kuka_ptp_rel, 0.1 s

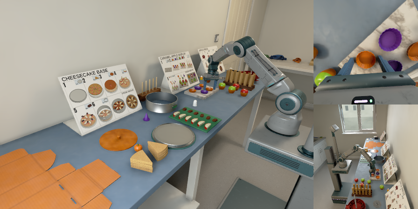R joints 6 48 -30 78 25 60 -4, 615 -253 34, 0 -1 -100, 60 80 0, 73. Torso joints 481. Base. Camera 0 1135 544, 58 -70 -42, -76 -65 3

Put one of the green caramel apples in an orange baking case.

PTP_REL {A1 0.64, A2 -0.32, A3 -0.14, A4 -0.85, A5 -0.30, A6 1.10, A7 -0.28}
